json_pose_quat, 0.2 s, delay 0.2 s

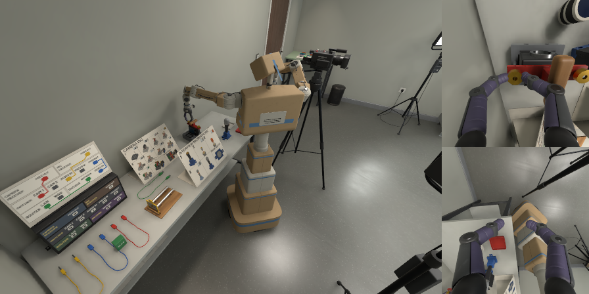R 477 -242 1126, 0 0 -100, -78 -63 0, 38, tips 0 -28 146, 0 27 146. L 413 569 1001, 0 0 -100, -75 -67 0, 19, tips 0 17 145, 0 -18 146. Base. Camera -1280 602 2033, 76 -15 -63, -20 -98 0
{"right": {"position": [0.477, -0.242, 1.126], "rotation": [0.002, 0.903, -0.430, -0.001], "gripper": 0.038, "thumb": [0.000, -0.028, 0.146], "index": [0.000, 0.027, 0.146]}, "left": {"position": [0.413, 0.569, 1.001], "rotation": [0.001, 0.913, -0.409, -0.001], "gripper": 0.019, "thumb": [0.000, 0.017, 0.145], "index": [0.000, -0.018, 0.146]}, "base": [0.000, 0.000, 0.000]}

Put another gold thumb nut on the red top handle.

{"right": {"position": [0.477, -0.243, 1.126], "rotation": [0.002, 0.903, -0.430, 0.000], "thumb": [0.000, -0.028, 0.145]}, "left": {"position": [0.412, 0.570, 1.001], "rotation": [0.001, 0.613, -0.790, -0.001], "gripper": 0.004, "thumb": [0.000, -0.014, 0.127], "index": [0.000, 0.028, 0.115]}}
